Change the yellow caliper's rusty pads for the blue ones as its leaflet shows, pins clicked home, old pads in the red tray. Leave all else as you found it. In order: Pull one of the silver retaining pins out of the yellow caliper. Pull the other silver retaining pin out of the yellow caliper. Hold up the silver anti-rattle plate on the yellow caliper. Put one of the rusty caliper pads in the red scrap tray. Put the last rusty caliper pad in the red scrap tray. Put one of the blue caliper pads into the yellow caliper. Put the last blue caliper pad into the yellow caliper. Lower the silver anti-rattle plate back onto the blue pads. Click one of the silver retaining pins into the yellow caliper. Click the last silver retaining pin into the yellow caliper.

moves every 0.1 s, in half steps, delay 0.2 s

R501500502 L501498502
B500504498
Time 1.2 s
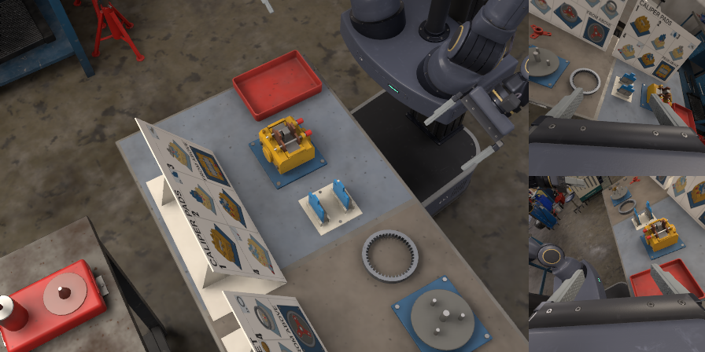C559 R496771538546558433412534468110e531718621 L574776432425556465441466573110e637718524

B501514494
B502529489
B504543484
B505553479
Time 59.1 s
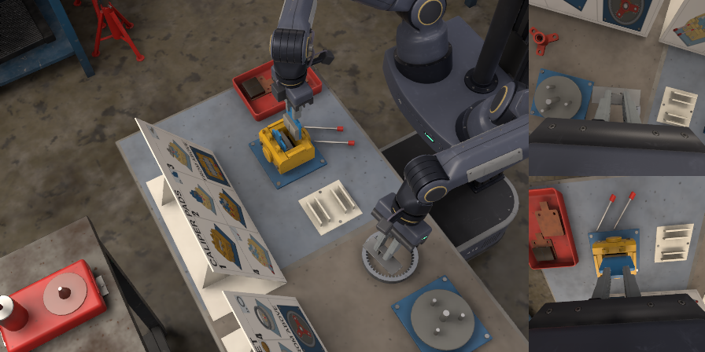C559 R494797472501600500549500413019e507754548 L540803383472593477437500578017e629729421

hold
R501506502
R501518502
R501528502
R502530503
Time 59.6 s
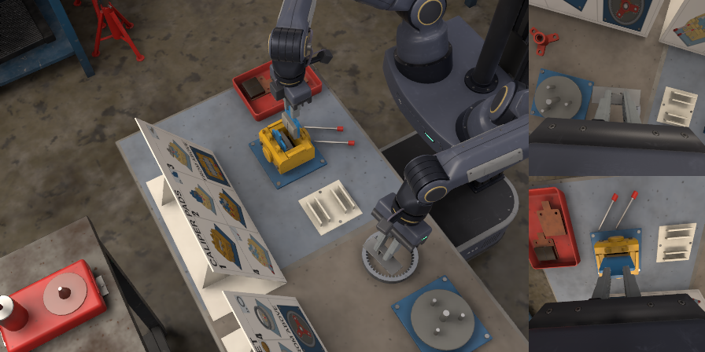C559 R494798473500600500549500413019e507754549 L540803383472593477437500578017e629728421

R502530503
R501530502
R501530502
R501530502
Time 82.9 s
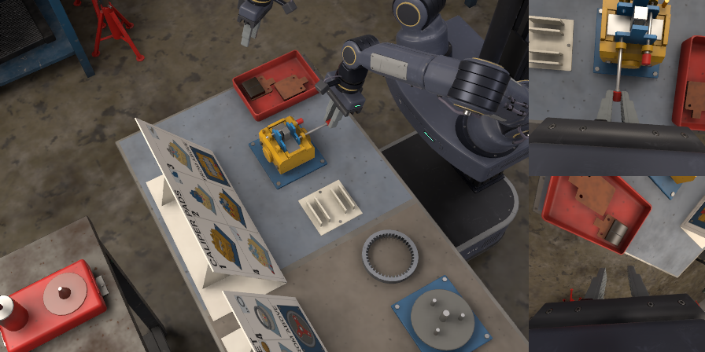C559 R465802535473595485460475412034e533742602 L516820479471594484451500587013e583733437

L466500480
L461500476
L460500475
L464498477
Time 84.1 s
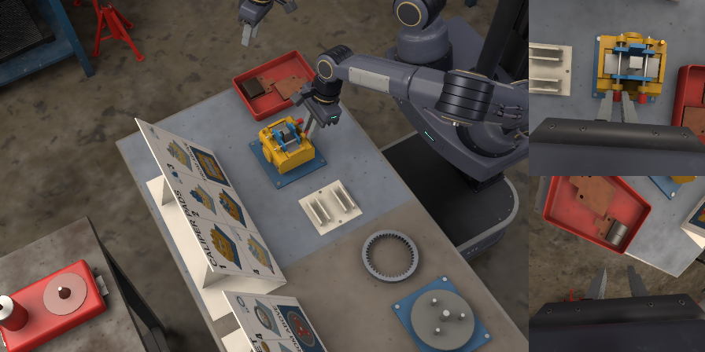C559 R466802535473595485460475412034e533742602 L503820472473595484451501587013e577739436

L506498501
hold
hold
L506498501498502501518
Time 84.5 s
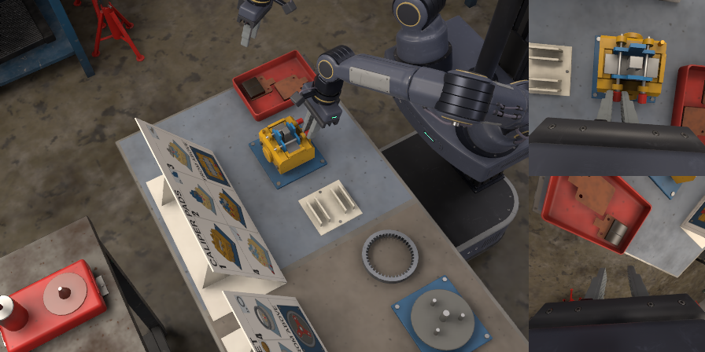C559 R465802535473595485460475412034e533742602 L503820472472595484451500587013e578738436

hold
hold
hold
L503496500
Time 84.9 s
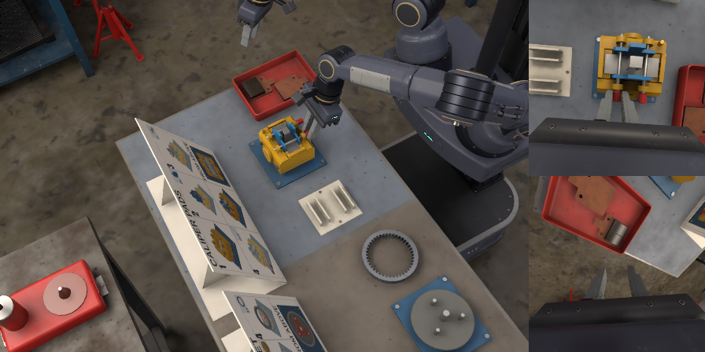C559 R465802535473595485460475412034e533742602 L503821472471594484452501588021e578738436

L507488503
L513474505501500502529
L522450504
L528426498
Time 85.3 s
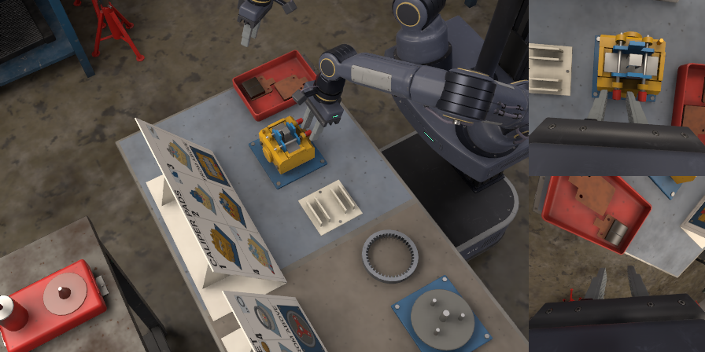C559 R465802535473595485460475412034e533742602 L504820472471594483452501588031e578737436

L526412491
L522416487
L515436487500498500500
L510458490
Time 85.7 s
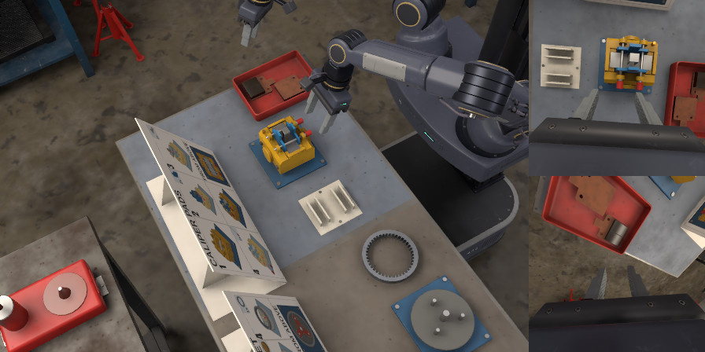C559 R465802535473595485460475412034e533742602 L508806472470594484452500588060e586732436

L505480497e502500496
L503492498
hold
hold
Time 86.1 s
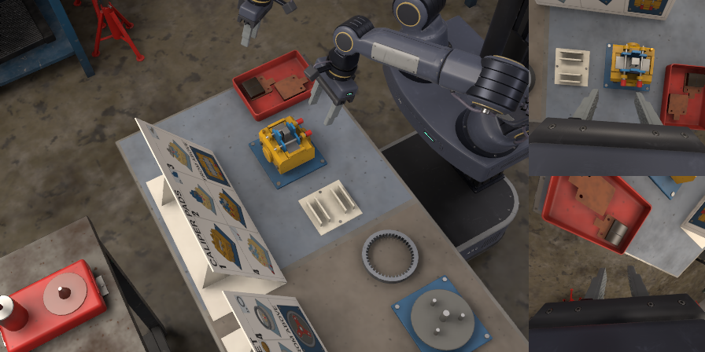C559 R465802535473595485460475412034e533742602 L510797471470594484451500587060e591730435

hold
hold
hold
hold
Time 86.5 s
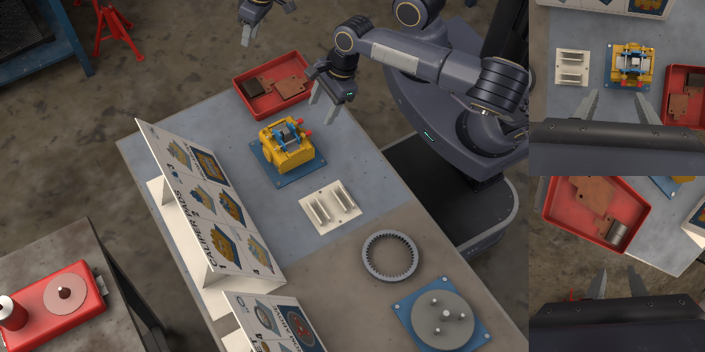C559 R465802535473595485460475412034e533742602 L510797471470594484451500587060e591730435

hold
hold
hold
hold
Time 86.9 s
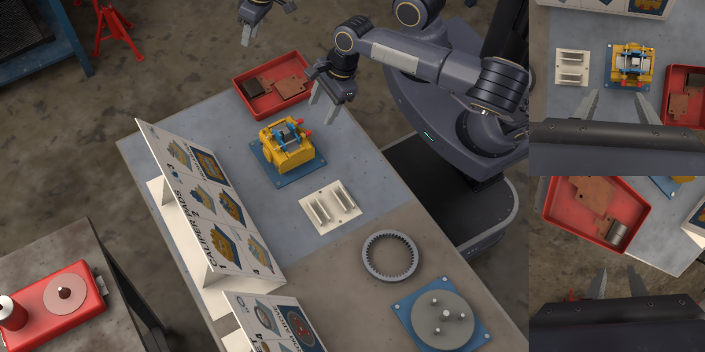C559 R465802535473595485460475412034e533742602 L510797471470594484451500587060e591730435

done
